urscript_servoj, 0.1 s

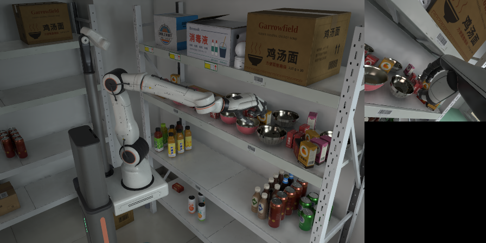R joints 50 -15 119 -86 -42 98, 549 -310 176, 59 -14 -79, 77 -17 61, 35, tips 21 38 177, 34 94 178, 9 95 178, -14 57 94, -30 55 85. Torso joints 590. Camera -386 -1224 768, 46 78 -43, 85 -52 -3
servoj([0.8737, -0.2573, 2.0696, -1.5079, -0.7329, 1.7064])
rq_move(190)
set_thumb([0.021, 0.038, 0.177])
set_index([0.034, 0.094, 0.178])
set_middle([0.009, 0.095, 0.178])
set_ring([-0.014, 0.057, 0.094])
set_little([-0.030, 0.055, 0.085])
set_torso([0.590])

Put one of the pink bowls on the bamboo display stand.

servoj([0.8143, -0.2867, 2.1382, -1.4074, -0.7661, 1.6190])
set_thumb([0.021, 0.038, 0.176])
set_middle([0.009, 0.094, 0.178])
set_ring([-0.015, 0.057, 0.094])
